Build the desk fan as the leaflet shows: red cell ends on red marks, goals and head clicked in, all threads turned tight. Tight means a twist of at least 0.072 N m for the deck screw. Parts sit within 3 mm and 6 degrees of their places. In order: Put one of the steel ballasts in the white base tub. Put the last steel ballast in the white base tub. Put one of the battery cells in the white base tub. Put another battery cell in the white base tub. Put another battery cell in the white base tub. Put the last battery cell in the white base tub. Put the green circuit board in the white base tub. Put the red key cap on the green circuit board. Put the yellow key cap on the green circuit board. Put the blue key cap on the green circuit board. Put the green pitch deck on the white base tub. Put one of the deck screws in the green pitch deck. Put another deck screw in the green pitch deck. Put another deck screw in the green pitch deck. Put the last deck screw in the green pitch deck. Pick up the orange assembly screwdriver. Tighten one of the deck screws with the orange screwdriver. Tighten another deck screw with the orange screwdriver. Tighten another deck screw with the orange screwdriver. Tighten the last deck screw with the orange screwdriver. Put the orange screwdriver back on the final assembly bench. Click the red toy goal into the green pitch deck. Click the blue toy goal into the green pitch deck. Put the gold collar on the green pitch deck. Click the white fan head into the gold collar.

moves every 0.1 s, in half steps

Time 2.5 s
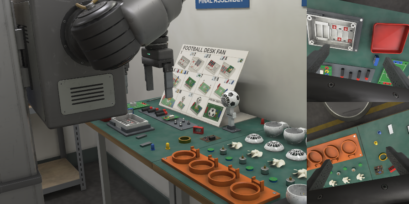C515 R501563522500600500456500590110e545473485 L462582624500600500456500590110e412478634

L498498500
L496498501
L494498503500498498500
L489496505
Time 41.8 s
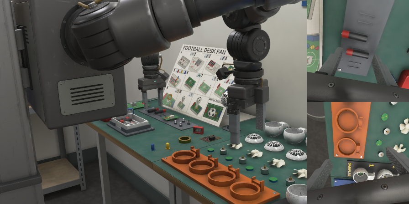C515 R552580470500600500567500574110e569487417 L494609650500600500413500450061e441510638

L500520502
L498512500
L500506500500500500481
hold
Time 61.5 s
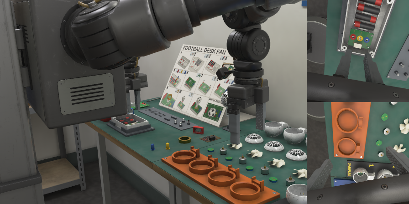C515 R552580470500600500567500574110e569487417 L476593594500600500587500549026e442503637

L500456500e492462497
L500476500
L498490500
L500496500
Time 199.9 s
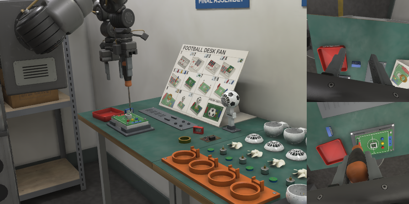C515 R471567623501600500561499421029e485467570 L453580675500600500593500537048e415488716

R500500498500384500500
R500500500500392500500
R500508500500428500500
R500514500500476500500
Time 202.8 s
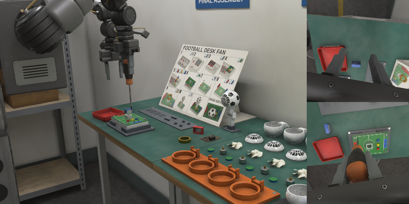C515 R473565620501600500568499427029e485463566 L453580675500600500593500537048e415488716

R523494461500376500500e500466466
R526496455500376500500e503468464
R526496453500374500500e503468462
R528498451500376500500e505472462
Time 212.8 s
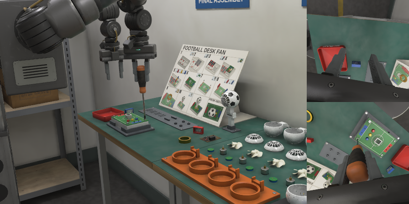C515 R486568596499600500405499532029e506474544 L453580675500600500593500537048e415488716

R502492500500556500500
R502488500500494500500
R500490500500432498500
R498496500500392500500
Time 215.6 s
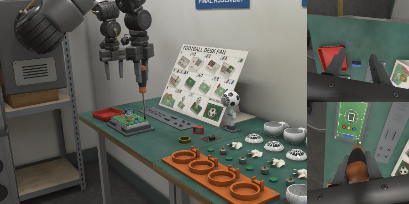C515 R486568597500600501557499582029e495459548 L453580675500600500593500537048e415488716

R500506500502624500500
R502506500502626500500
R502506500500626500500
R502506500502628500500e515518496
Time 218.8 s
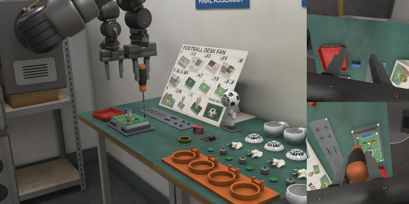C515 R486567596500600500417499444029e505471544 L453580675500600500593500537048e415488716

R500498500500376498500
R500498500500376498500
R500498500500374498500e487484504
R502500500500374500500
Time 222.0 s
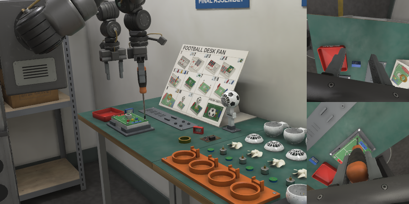C515 R486569596501600499495499400029e502467546 L453580675500600500593500537048e415488716

R500504502502630500500
R502506502502628500500e512518498
R502504500502626500500
R502504500502628500500
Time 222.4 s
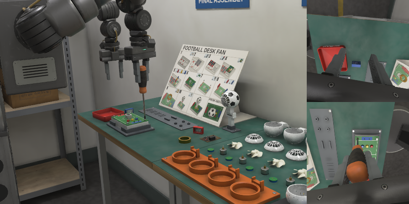C515 R486569596500600499420499440029e504471545 L453580675500600500593500537048e415488716

R500504500502628500500
R502506502502626500500e511520495
R502504502502628500500
R500504500502620500500
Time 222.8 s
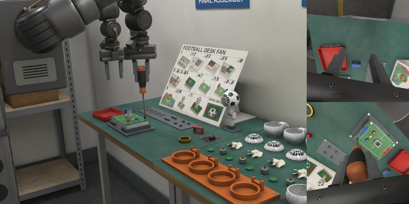C515 R486569596499600499403499522029e506475544 L453580675500600500593500537048e415488716

R500496500502580500500
R502488500502526500500
R502488500500460500500e492482499
R500494500500408498500e487478504
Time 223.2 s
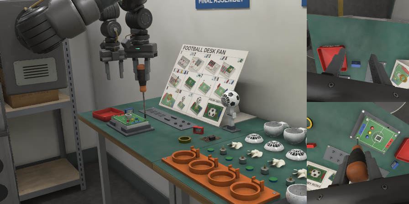C515 R486567596499600500403499526029e507475543 L453580675500600500593500537048e415488716

R498498500500380498500
R498498500500376500500
R500498500500376500500e487480506
R502500498500376500500
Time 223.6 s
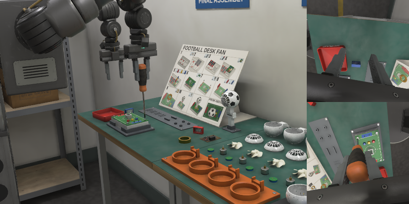C515 R486567597500600500417499444029e505471544 L453580675500600500593500537048e415488716

R500500498500374498500
R500500500500374498500
R500498502500374498500e485480506
R500498500500376500500
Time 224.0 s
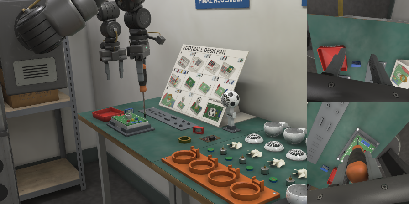C515 R486567597501600500490500401029e503468545 L453580675500600500593500537048e415488716

R500498498500374500500
R500500500500374500500e487482504
R500500500500374498500
R500500500500376498500
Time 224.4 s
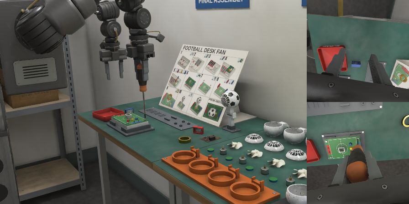C515 R486567597501600500569499428029e500464545 L453580675500600500593500537048e415488716

R500498500500374500500
R500500500500374500500e488484502
R500500500500374500500
R498498500500376500500
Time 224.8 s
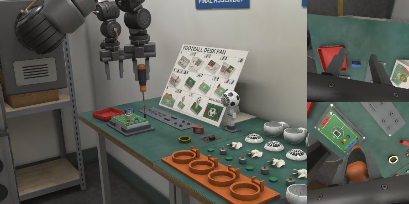C515 R486567597501600501600499506029e498461546 L453580675500600500593500537048e415488716

R498498500500376500500e488484502
R500498500500374500500
R500500498500374498500
R500500500500382500500
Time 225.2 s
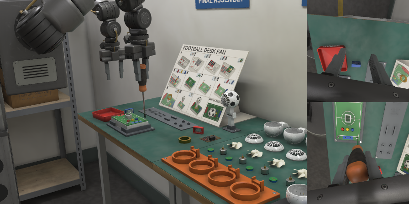C515 R486567597500600501559499580029e496459546 L453580675500600500593500537048e415488716

R500500500500422500500
R500498500e492492503
R500498500500494500500
hold
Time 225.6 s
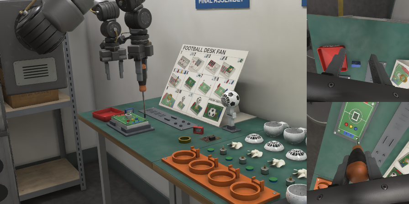C515 R486567597500600501539499592029e494457547 L453580675500600500593500537048e415488716

hold
R500510498
R498516498500510500500
R498514498500550500500
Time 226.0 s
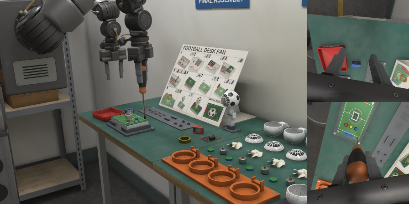C515 R486569597500600501544499590029e495459548 L453580675500600500593500537048e415488716

R500504500500592500500
R500504500500618500500e515516496
R502506500500624500500
R500506500502626500500e512516498
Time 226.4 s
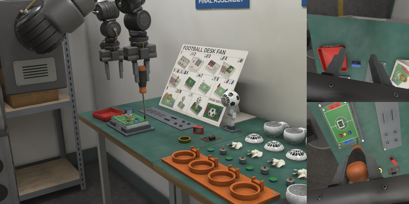C515 R486569597501600501595499532029e497461547 L453580675500600500593500537048e415488716

R500504500502626500500
R500504500502628500500
R502504500502628502500e512518498
R502504500502626502500
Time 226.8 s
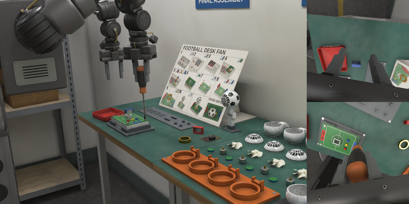C515 R486569596501600500585499448029e499464546 L453580675500600500593500537048e415488716

R500506500502626500500
R498504500500626500500
R500504500502626500500e512518498
R500506500502628500500
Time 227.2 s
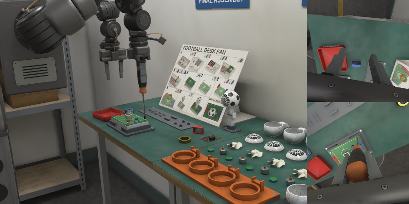C515 R486569596501600499516499401029e502467546 L453580675500600500593500537048e415488716

R500504500502628500500
R500504502502626500500e510520497
R502504502502626500500
R502504502502628500500
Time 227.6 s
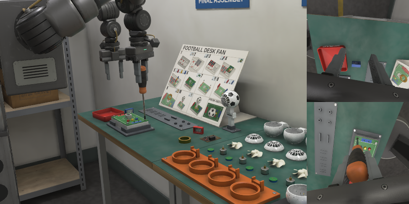C515 R486569596500600499435499424029e504470545 L453580675500600500593500537048e415488716

R502506500502628500500e513520494
R502506500502626500500
R502506500502626500500
R502506500500626500500e510520497
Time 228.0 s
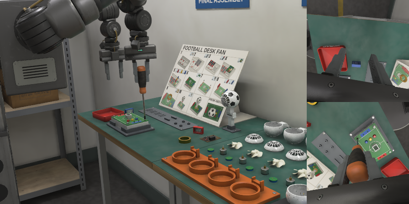C515 R486569596499600499400499501029e506474544 L453580675500600500593500537048e415488716

R502504500500620500500
R500496500500580500500
R500488500500526498500
R500488500500462500500
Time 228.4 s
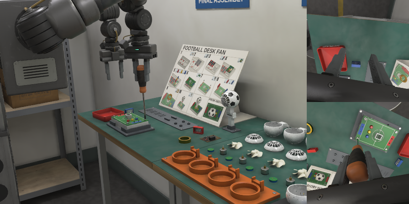C515 R486568596499600500409500541029e507476543 L453580675500600500593500537048e415488716

R500492500500414500500e492482501
R500498500500392500500e490480503
R500498500500386500500
R500500500500384500500
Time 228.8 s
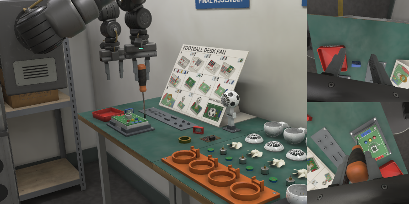C515 R486567597499600499405499469029e505472544 L453580675500600500593500537048e415488716

R500500500500384500500
R500500498500384498500e489482505
R500498500500384498500
R500498500500386500500e488480502
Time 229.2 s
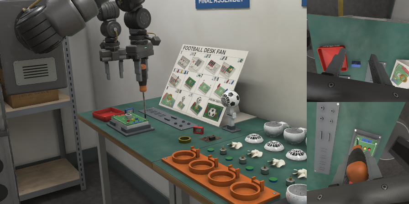C515 R486567596501600499457500410029e503469545 L453580675500600500593500537048e415488716

R500500500500384500500
R500500498500386500500
R500498500500384500500e490482503
R500498500500384500500
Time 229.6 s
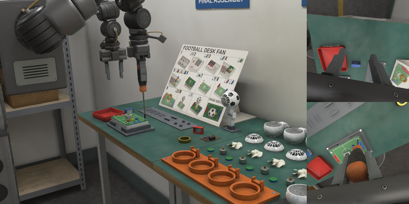C515 R486567596501600500535499406029e501466545 L453580675500600500593500537048e415488716

R500500500500386500500
R500500500500384500500e490486501
R500500500500392500500
R498508500500428500500
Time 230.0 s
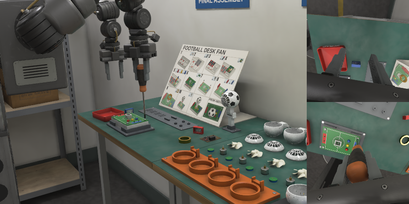C515 R486568597501600500590499455029e499463546 L453580675500600500593500537048e415488716

R498514500500476500500
R500512500502538500500
R500506500502586500500e508512499
R500504500502612500500
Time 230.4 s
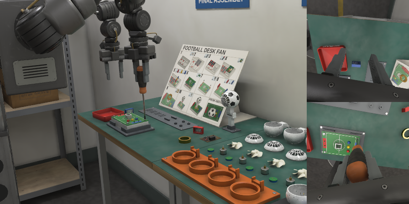C515 R486569596501600500572499430029e500465546 L453580675500600500593500537048e415488716

R500504500502614500500
R502504500502598502500
R502504500502580502500
R500504500502568500500e504508501
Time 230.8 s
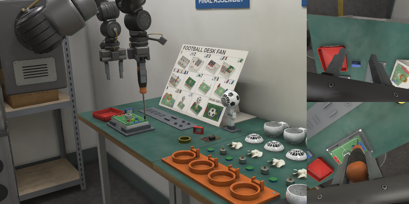C515 R486569596501600500517499401029e502468545 L453580675500600500593500537048e415488716

R500504502500560500500
R500504502500540500500
R500504502500520500500
hold
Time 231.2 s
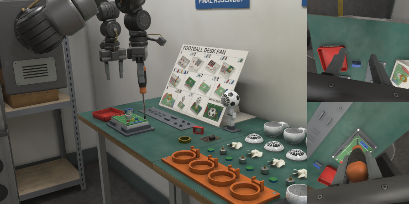C515 R486569596501600499495499400029e502468546 L453580675500600500593500537048e415488716

hold
R502504500502494500500
R500504500502486500500
R500502500502488500500
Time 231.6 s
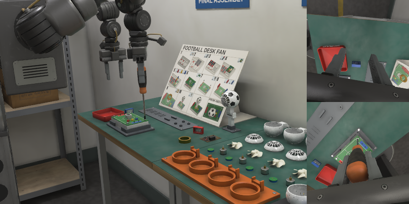C515 R486569596501600499500499400029e502468546 L453580675500600500593500537048e415488716

R500498498
R500490498
R500482500500492500500
R498480498500452500500
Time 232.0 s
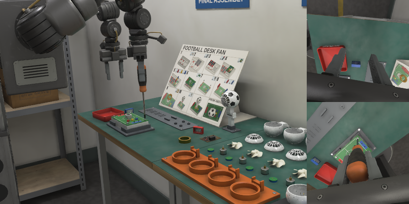C515 R486567596501600500506500400029e502467545 L453580675500600500593500537048e415488716

R494484497500408500500e486476496
R489490493500382500500e484474498
R485492492500376498500e484474498
R479494489500374500500e486478496
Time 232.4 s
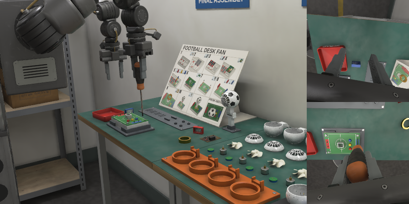C515 R484565595501600501576499435029e499462544 L453580675500600500593500537048e415488716

R475494487500376500500e488480496
R474496485500376500500e488482496
R472496484500376500500e488482496
R472498482500374500500e488486496
